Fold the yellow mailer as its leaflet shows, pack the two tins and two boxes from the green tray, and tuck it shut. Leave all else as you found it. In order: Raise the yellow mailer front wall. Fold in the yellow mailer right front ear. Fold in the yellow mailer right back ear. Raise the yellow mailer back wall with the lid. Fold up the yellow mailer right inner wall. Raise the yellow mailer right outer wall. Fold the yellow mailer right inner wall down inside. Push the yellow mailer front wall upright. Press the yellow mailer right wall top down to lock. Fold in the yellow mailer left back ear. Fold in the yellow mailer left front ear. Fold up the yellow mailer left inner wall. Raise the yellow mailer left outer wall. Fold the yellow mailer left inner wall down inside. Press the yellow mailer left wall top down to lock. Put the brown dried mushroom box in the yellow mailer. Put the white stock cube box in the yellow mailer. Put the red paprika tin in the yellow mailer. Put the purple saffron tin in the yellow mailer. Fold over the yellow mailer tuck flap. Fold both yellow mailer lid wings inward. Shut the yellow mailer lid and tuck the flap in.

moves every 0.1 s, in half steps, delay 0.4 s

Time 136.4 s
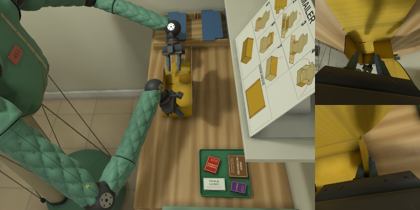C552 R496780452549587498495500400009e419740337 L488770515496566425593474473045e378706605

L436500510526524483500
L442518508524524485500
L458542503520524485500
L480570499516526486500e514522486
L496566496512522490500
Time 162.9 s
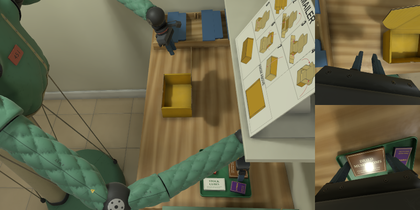C552 R552785382500600499492499400103e438717327 L490753530531594489470499405027e379680618

R498498498500500500493
R498496498
R498490498
R498480498
R500462498
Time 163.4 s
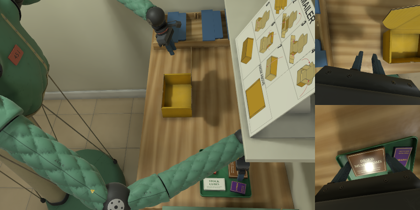C552 R552785382500600499492499400097e438718327 L490753530531594489470499405027e379680618

R498452498e516482500
R498466498
hold
hold
R498498498
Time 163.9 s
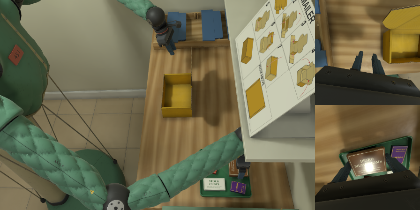C552 R552779382500600500492500400097e438717326 L490753530531594489470499405027e379680618

R498496498
hold
hold
R496496498
hold
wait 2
